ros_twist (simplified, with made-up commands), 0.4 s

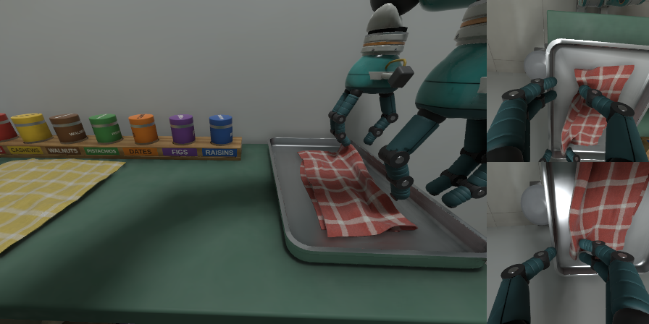R 548 -256 52, 0 0 -100, 8 100 0, 34, tips 0 -26 146, 12 25 147, -12 25 147. L 367 -229 53, 0 0 -100, 8 100 0, 33, tips 0 26 146, 12 -24 147, -12 -25 147. Base. Head -3 27. Camera 193 -5 183, 89 -5 -45, -5 -100 0

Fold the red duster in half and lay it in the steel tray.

right_twist: {linear: {x: 0.000, y: 0.021, z: 0.073}, angular: {x: 0.00, y: 0.00, z: 0.00}}
right_gripper: {position: 0.034}
right_thumb: {thumb_x: 0.000, thumb_y: 0.000, thumb_z: 0.000}
right_index: {index_x: 0.000, index_y: 0.000, index_z: 0.000}
right_middle: {middle_x: 0.000, middle_y: 0.000, middle_z: 0.000}
left_twist: {linear: {x: 0.000, y: 0.019, z: 0.073}, angular: {x: 0.00, y: 0.00, z: 0.00}}
left_gripper: {position: 0.033}
left_thumb: {thumb_x: 0.000, thumb_y: 0.000, thumb_z: 0.000}
left_index: {index_x: 0.000, index_y: 0.000, index_z: 0.000}
left_middle: {middle_x: 0.000, middle_y: 0.000, middle_z: 0.000}
cmd_vel: {linear: {x: 0.000, y: 0.000}, angular: {z: 0.000}}
head: {pan: 0.00, tilt: 0.00}
